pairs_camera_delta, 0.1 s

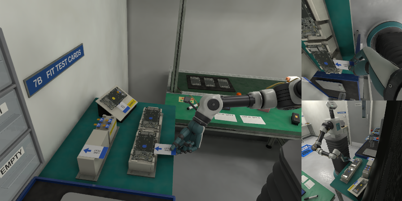R 82 181 757, -78 49 -40, 15 76 63, 0, tips 14 42 124, 19 52 125, 6 51 126, -10 43 56, -22 42 51. Base. Camera 594, 4 -86 -51

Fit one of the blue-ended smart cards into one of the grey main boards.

position x=-6 y=-1 z=-1 rotation rx=+0.0 ry=-0.4 rz=-0.1 grip=+1 thumb thumb_x=+6 thumb_y=+31 thumb_z=-17 index index_x=+0 index_y=-18 index_z=-9 middle middle_x=-1 middle_y=-19 middle_z=-12 ring ring_x=+0 ring_y=+0 ring_z=+0 little little_x=+0 little_y=+0 little_z=+0 | base forward=+0 left=+0 turn_left=+0.0
